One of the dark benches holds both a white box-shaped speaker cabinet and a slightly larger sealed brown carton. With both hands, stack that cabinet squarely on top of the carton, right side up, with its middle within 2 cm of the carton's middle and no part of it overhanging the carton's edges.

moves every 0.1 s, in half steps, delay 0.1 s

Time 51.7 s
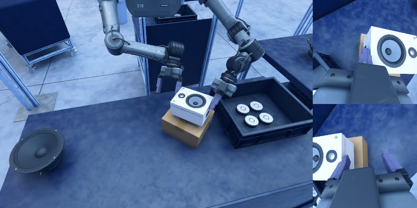C547 R510651408480576438413515546090e445611462 L557647378452571448422493562000e610611483

L470506516504510504500
R521486490
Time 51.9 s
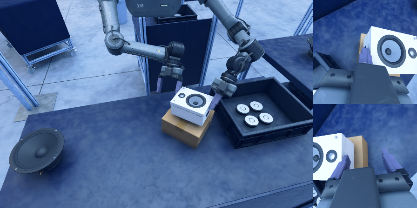C547 R510652408480576438413515546090e446610462 L557647378452571448422493562000e611611483

hold
R519488489 L468506515
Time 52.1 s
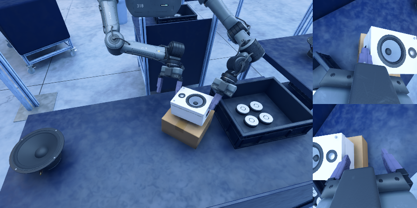C547 R510652408480576438413515546090e446610462 L557647378452571448422493563000e611611483

R516494490 L466510514
R513500491 L463518515
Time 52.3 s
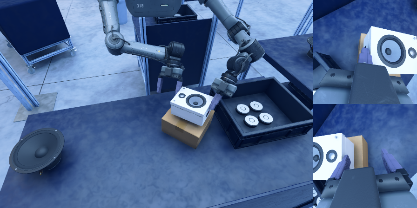C547 R510652408480576438413515546090e446611462 L557648378452571448422493563000e611611483

R513506493e499522515 L462524517
R513508493495496497500e497526519 L462526517
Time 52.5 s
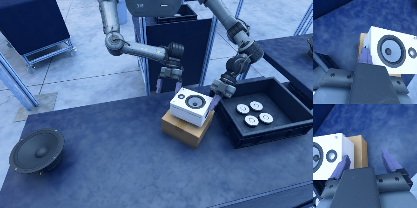C547 R510654408480576438413515547090e445612462 L556649378452571449423493563000e610612483

R515508492e503522517 L465524516
R517502488e506518514 L468518515
